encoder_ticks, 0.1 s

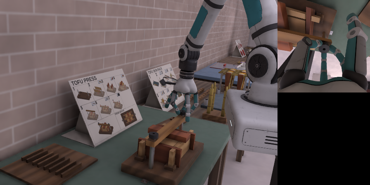R joints 52 23 128 0 29 94, 311 -319 166, 0 0 -100, -83 -56 0, 26, tips 0 -20 146, 90 -29 145, 18 13 146, -12 18 145, -89 -29 145. Torso joints 777. Base. Camera 272 896 563, 19 -95 -26, -98 -21 7
2637,2313,3500,2049,2380,3115,26,0,-20,146,90,-29,145,18,13,146,-12,18,145,-89,-29,145,777,0,0,2048

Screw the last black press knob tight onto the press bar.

2637,2312,3500,2048,2381,3159,11,1,-3,136,90,-29,145,-2,8,138,-10,0,137,-89,-29,145,777,0,0,2048
